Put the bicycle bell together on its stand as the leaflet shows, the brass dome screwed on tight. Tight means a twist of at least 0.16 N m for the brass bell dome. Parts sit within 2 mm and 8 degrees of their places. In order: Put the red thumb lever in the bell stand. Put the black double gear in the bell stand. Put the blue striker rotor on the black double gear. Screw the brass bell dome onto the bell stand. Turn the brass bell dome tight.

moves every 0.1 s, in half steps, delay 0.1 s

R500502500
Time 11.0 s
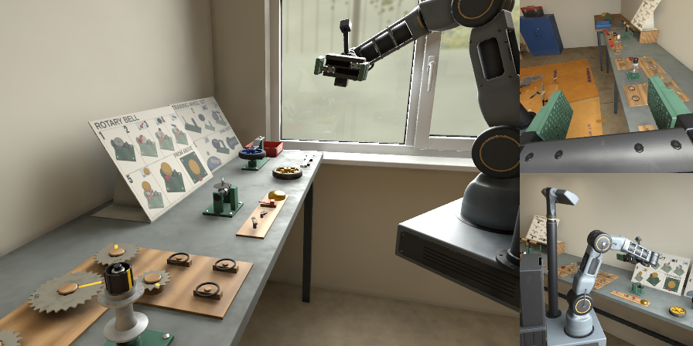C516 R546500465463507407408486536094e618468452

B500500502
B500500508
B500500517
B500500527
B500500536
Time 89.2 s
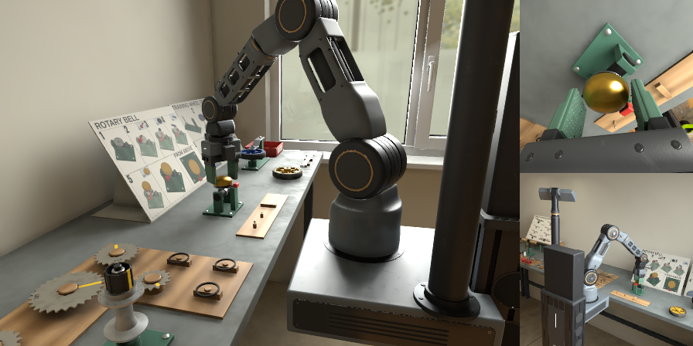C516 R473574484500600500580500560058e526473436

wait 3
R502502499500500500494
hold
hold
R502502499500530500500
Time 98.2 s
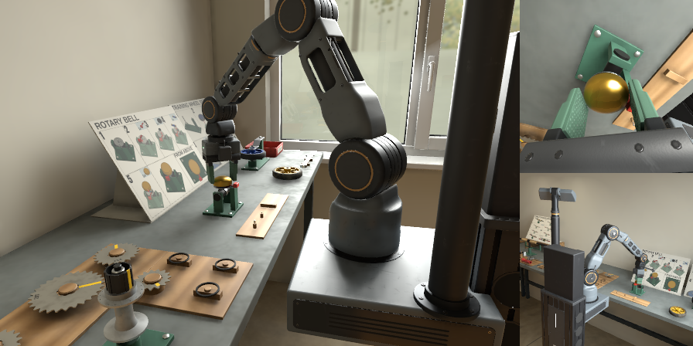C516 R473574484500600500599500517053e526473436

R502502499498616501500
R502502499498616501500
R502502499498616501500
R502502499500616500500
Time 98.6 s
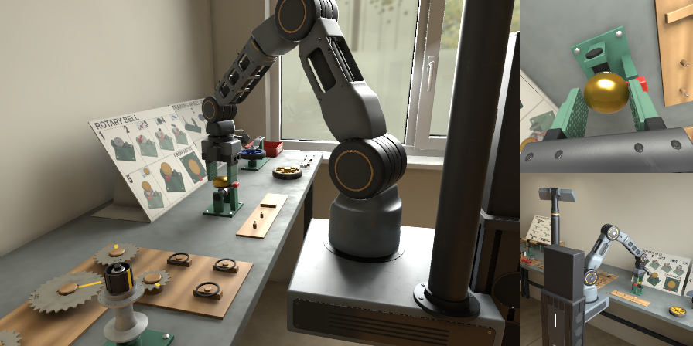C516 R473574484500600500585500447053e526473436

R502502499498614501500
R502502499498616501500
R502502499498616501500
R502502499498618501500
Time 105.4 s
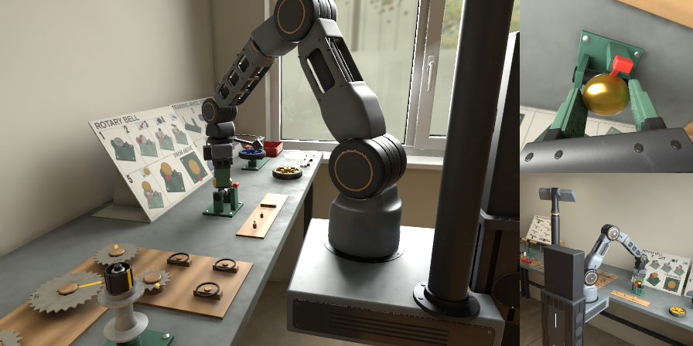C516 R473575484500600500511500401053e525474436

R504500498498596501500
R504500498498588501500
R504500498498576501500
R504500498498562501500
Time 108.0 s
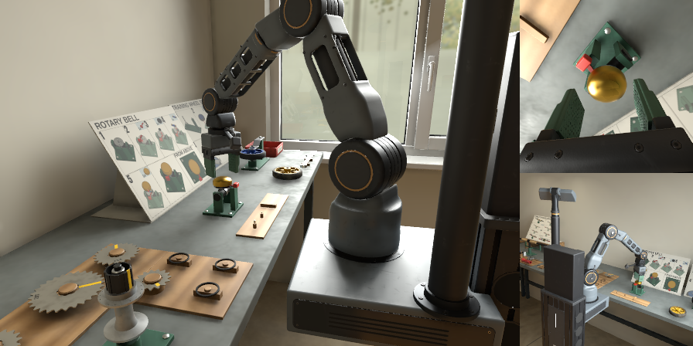C516 R474567484500600500421500439063e529471433

R538452467
R533466472
R522478481
R511492491
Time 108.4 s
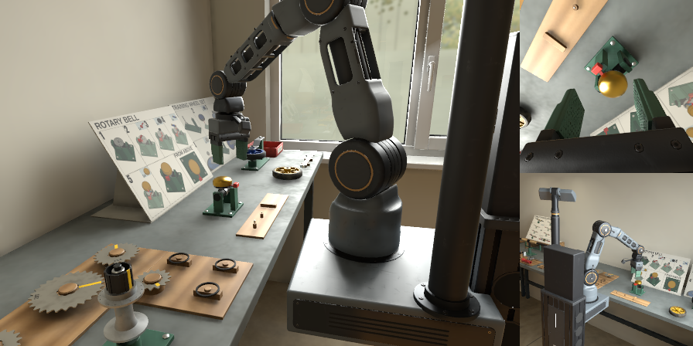C516 R481557477500600500421500439063e538467424

hold
hold
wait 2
R504500498
hold
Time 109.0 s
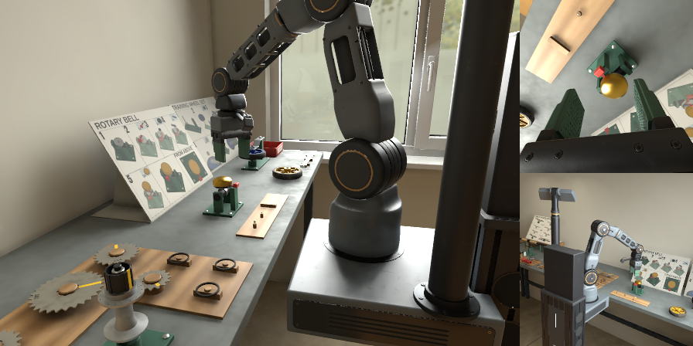C516 R481556477500600500421500439063e539467424

hold
hold
hold
hold
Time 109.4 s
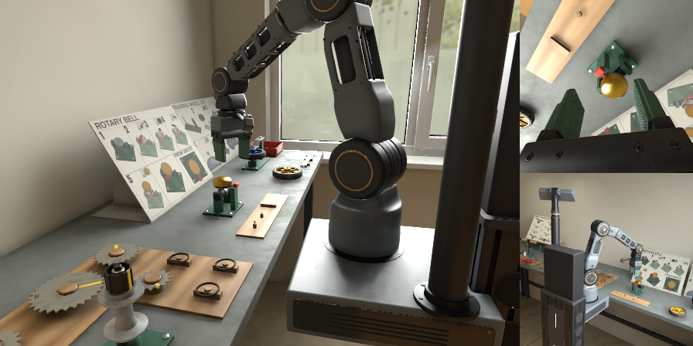C516 R481556476500600500421500439063e539467424

hold
hold
hold
hold
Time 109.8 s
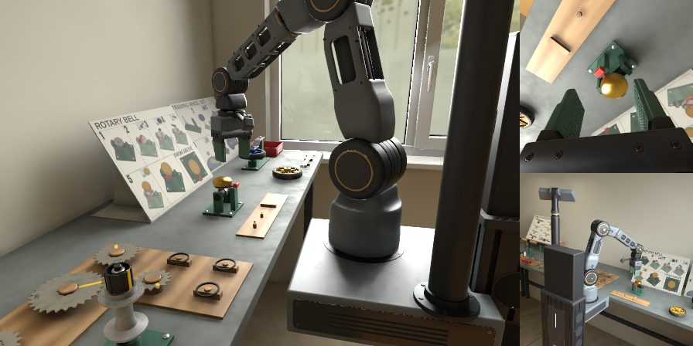C516 R481556476500600500421500439063e539467424

done
